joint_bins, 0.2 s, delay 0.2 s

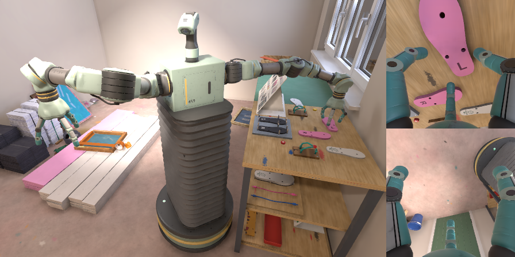R joints 112 21 72 112 32 111 -83, 165 -587 278, 0 0 -100, 0 100 0, 142, tips 0 -82 147, 71 41 147, -71 41 147. L joints 100 84 -129 41 -91 85 -15, 264 796 47, 0 0 -100, 54 84 0, 86, tips 0 51 146, 44 -25 146, -44 -25 147. Torso joints 323. Base. Camera 988 -424 709, -79 34 -52, 41 91 -3

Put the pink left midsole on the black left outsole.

128 128 128 128 128 128 128 255 128 128 128 128 128 128 128 128 128 115 125 129 124 142 121 126 144 128 125 128 125 130 128 131 130 128 128 128 128 128
